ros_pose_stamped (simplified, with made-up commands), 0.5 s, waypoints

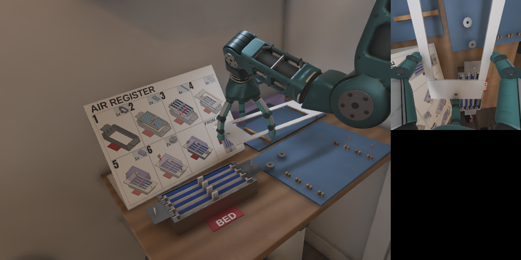R 433 82 137, -3 0 -100, -89 45 3, 139, tips 0 -79 153, 69 40 153, -65 37 154. Base. Camera -157 422 525, 83 -27 -49, -37 -92 -12
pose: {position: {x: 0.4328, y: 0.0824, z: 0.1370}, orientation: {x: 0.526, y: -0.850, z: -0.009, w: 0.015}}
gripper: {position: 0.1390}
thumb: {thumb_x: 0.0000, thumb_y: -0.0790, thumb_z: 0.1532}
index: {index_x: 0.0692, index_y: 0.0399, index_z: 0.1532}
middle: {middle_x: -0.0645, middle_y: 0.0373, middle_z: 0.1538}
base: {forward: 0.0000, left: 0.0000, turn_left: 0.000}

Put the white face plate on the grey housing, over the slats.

pose: {position: {x: 0.3645, y: 0.2794, z: 0.1278}, orientation: {x: 0.553, y: -0.833, z: -0.010, w: 0.007}}
gripper: {position: 0.1240}
thumb: {thumb_x: 0.0000, thumb_y: -0.0665, thumb_z: 0.1557}
index: {index_x: 0.0552, index_y: 0.0259, index_z: 0.1572}
middle: {middle_x: -0.0526, middle_y: 0.0263, middle_z: 0.1560}
base: {forward: -0.0002, left: 0.0000, turn_left: 0.000}
